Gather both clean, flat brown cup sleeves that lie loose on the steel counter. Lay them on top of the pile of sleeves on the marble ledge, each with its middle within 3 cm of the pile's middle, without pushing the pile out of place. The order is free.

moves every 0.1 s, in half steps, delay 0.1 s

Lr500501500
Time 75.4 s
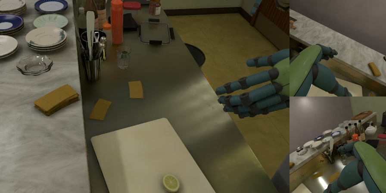C541 R591591484427552455439480577096t515488623i521606624m504606625r487607622l472604602e670614555 L548572350440559554564495577096t515512623i521394624m504394625r487393622l472396602e647585292

L496510511t500494501i500506501m500506500r500506500l500504502
L491524530500504502500t500489501i500511501m500512500r500512500l500509504
L482540552500506502500t500492501i500507501m500512500r500512500
L479550566498508502500t500495500i500505500m500505500r500505500l500504502
L476556575497510505500i500501500m500499500r500503500l501502502
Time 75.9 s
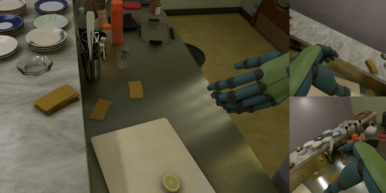C541 R591591484427552455439480577096t515488623i521606624m504606625r487607622l472604602e670614555 L545579358441559555566496575083t515502624i521404626m504406625r488406622l472404606e644585292

L475558579497510505500t500486501i500507501m500502500r500501500
L471560584494510503500t500498500i500502500
L470560586492512503500t500490500i500505500m500504500
L472558586490512504500t500505499i500499499m500501500
L473558584490512502500
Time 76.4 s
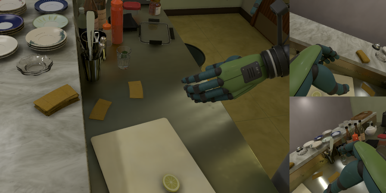C541 R591591484427552455439480577096t515488623i521606624m504606625r487607622l472604602e670614555 L538594381445560558574502568068t515493625i521410626m504408625r488407622l473407608e623585295

L471558584488512502500m500499500
L470558586486512502500t500502500
L472556586484512503500
L472556586484512503500
L472556586485512505500
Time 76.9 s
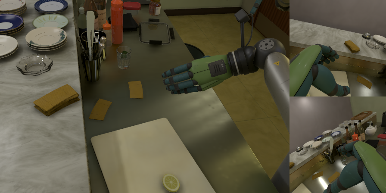C541 R591591484427552455439480577096t515488623i521606624m504606625r487607622l472604602e670614555 L530610403450566556581512558076t515499624i521408625m504408625r488407622l473407608e592599307

L472558588483512505500e426566581
L472558586481512505500
L474556585483512507500
L474560585483512505500
L472560586483512505500
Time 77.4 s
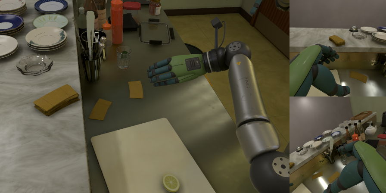C541 R591591484427552456439480577096t515488623i521606624m504606625r487607622l472604602e670614555 L522626427453573550586524546076t515499624i521408625m504408625r488407622l473407608e573617329

L471558584483512505500
L473560584483510505500e474532577
L473560584483510505500
L473560584483510505500
L473562584482510501500
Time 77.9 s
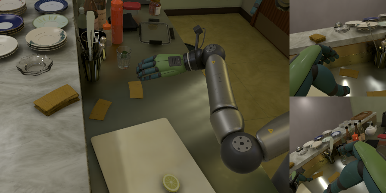C541 R591591484427552455439480577096t515488623i521606624m504606625r487607622l472604602e670614555 L515643449455579542588534532076t515499624i521408625m504408625r488407622l473407608e565628351

L473564584481510497500
L473564580478510489500e488508585
L472564578475508484500e489498591
L471558572474508480500
L474556565474506478500
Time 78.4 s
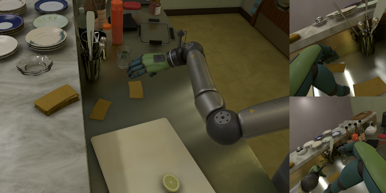C541 R591591484427552455439480577096t515488623i521606624m504606625r487607622l472604602e670614555 L508661471465590527594531516076t515499624i521408625m504408625r488407622l473407608e562632374

L475556559475504474500
L477556555477502471500
L480556548479502473500
L483554541481500473500
L487552529484500478500
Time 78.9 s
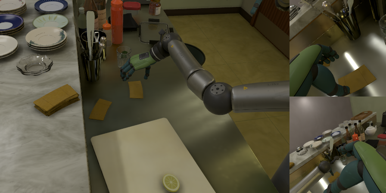C541 R591591484427552456439480577096t515488623i521606624m504606625r487607622l472604602e670614555 L503677485490599507599510508076t515499624i521408625m504408625r488407622l473407608e564630401

L493544517489500486500
L497532507495500493500
L498512502
hold
hold
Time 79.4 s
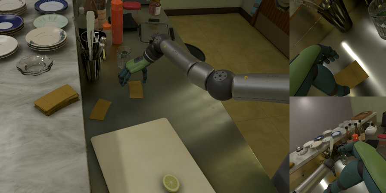C541 R591591484427552455439480577096t515488623i521606624m504606625r487607622l472604602e670614555 L502685489499600500600501507076t515499624i521408625m504408625r488407622l473407608e569629415

hold
L502504498
L506510497
L506512499
L506510499
L506508499
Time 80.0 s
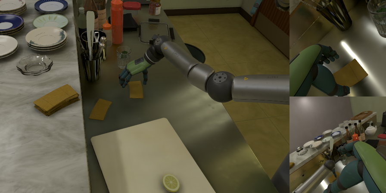C541 R591591484427552455439480577096t515488623i521606624m504606625r487607622l472604602e670614555 L503687488499600500600501508076t515499624i521408625m504408625r488407622l473407608e569630414

L506508497
L506510497
L508510499
L508510499
L506510497
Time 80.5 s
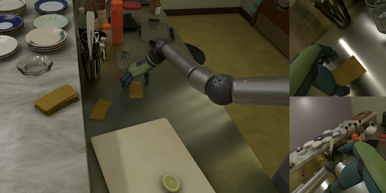C541 R591591484427552455439480577096t515488623i521606624m504606625r487607622l472604602e670614555 L504690488499600500600501508076t515499624i521408625m504408625r488407622l473407608e569632413

L504510497
L502510500
L500510502498500500500e501496506
L498512500
L498510500
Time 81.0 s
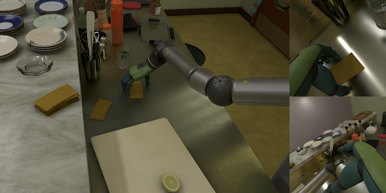C541 R591591484427552455439480577096t515488623i521606624m504606625r487607622l472604602e670614555 L505692487499600500600501508076t515499624i521408625m504408625r488407622l473407608e569633413

L502512500
L500500500
hold
hold
hold
hold
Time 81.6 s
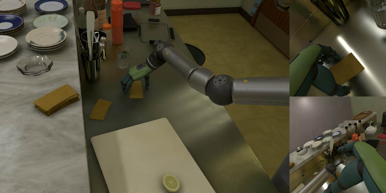C541 R591591484427552455439480577096t515488623i521606624m504606625r487607622l472604602e670614555 L505693487499600499600501508076t515499624i521408625m504407625r488407622l473407608e570633414

hold
L502500500t500496500i500504500m500503500r500503500l499504501
Lt500491500i500510500m500509500r500509500l499509501
Lt500488500i500513500m500512500r500512500l500512501
Lt500488500i500513500m500512500r500512500l500509499
Lt500489500i500512500m500512500r500512500l500509499
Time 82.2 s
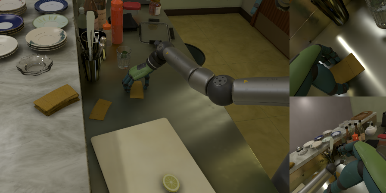C541 R591591484427552455439480577096t515488623i521606624m504606625r487607622l472604602e670614555 L505693487499600500600501508056t515490624i521420625m504418625r488417622l473420610e570633413

Lt500499500i500501500m500503500r500505500l500503500
L500502500t500496500i500502500m500501500r500505500l500503500
Lt501491499i500504499m500502499r500504500
Lt501490499i500506499m500503499r500503500
Lt501489498i500506499m500504499r500503500l500503500
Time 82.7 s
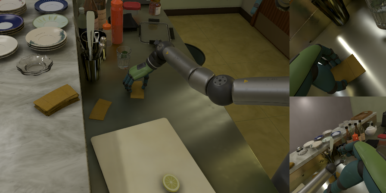C541 R591591484427552455439480577096t515488623i521606624m504606625r487607622l472604602e670614555 L505693487499600500600501508043t515483624i521426625m504424625r488428622l473426609e570633413

Lt501489498i500507499
Lt501488498
hold
L500500500
L500486498502500502500
L499470496507502507500
L496456490512502514500
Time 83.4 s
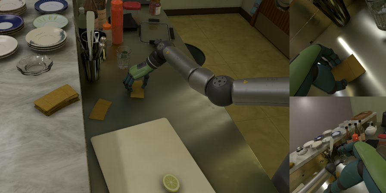C541 R591591484427552455439480577096t515488623i521606624m504606625r487607622l472604602e670614555 L505691487498600501600502508043t515483624i521426625m504424625r488430622l473429609e569633412

L495448483516502522500
L492440477518504525500
L487434470519506529500
L482432463519506529500e480490416
L476430455517508530500
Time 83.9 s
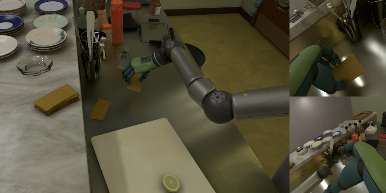C541 R591591484427552455439480577096t515488623i521606624m504606625r487607622l472604602e670615555 L501674482475595517597524506043t515483624i521426625m504424625r488430622l473429609e564633395

L471428450513508530500
L466426443511508529500
L462428439506508525500
L457428436499510520500e492466430
L455430435494510515500e493458436
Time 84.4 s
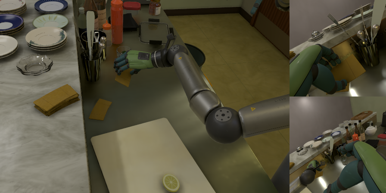C541 R591591484427552455439480577096t515488623i521606624m504606625r487607622l472604602e670615555 L492655467454584528588547502043t515483624i521426625m504424625r488430622l473429609e561629373

L452432433491508510500e496458442
L450438431489508506500e499458447
L448438432489508506500e502458449
L446442430489508506500e503460455
L443444428488508502500
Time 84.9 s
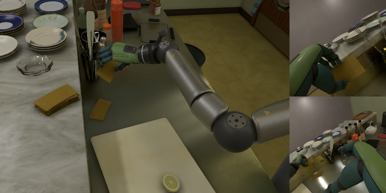C541 R591591484427552455439480577096t515488623i521606624m504606625r487607622l472604602e670615555 L478637449449583524583554490043t515483624i521426625m504424625r488430622l473429609e560618358

L443450428486508498500
L441454427485508494500
L437458425486508490500
L433464426486508486500
L429474425485508482500
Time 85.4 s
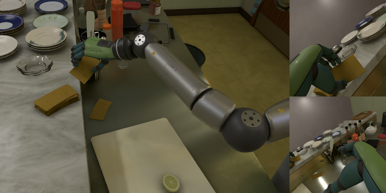C541 R591591484427552455439480577096t515488623i521606624m504606625r487607622l472604602e670614555 L462624429455588517585548477043t515483624i521426625m504424625r488430622l473429609e560608350

L429486429487506480500
L431502437489506480500
L439520449491506481500
L450532466493504485500
L462536478494502491500
